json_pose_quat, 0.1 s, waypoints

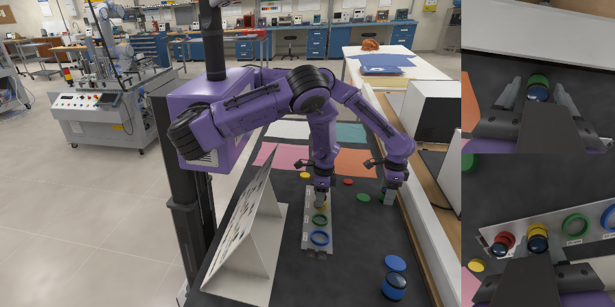R 394 44 839, 0 0 -100, -1 -100 0, 38. L 628 134 834, 0 0 -100, -1 -100 0, 70. Base. Camera 369 -780 1502, -31 81 -50, 95 31 -7
{"right": {"position": [0.394, 0.044, 0.839], "rotation": [0.000, 1.000, -0.005, -0.002], "gripper": 0.038}, "left": {"position": [0.628, 0.134, 0.834], "rotation": [0.000, 1.000, -0.004, 0.000], "gripper": 0.070}, "base": [0.000, 0.000, 0.000]}

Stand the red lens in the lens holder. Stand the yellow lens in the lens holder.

{"right": {"rotation": [0.000, 1.000, 0.000, 0.000], "gripper": 0.056}, "left": {"position": [0.628, 0.133, 0.835], "rotation": [0.000, 1.000, 0.000, 0.000], "gripper": 0.064}}
